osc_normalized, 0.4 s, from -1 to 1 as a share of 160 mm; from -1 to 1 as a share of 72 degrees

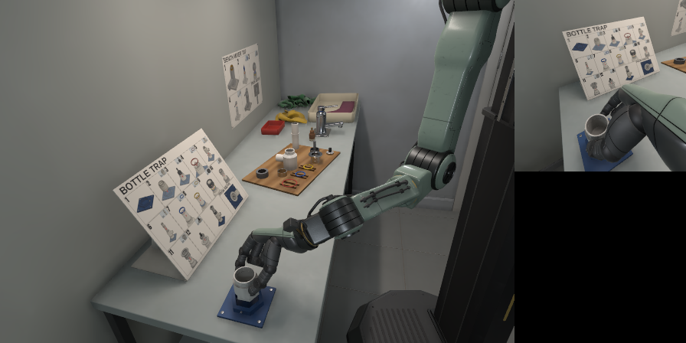R 600 276 77, 54 42 -73, 55 -83 -6, 33, tips 20 20 149, 20 91 150, 8 54 76, -14 52 67. Base. Camera 487 779 617, 11 -88 -47, -99 -7 -10

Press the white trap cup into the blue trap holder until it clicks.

[0.005, 0.006, -0.021, 0.000, 0.000, 0.000, 0.69, 0.000, 0.000, 0.000, 0.000, 0.000, 0.000, 0.000, 0.000, 0.000, 0.000, 0.000, 0.000, 0.000, 0.000, 0.000]
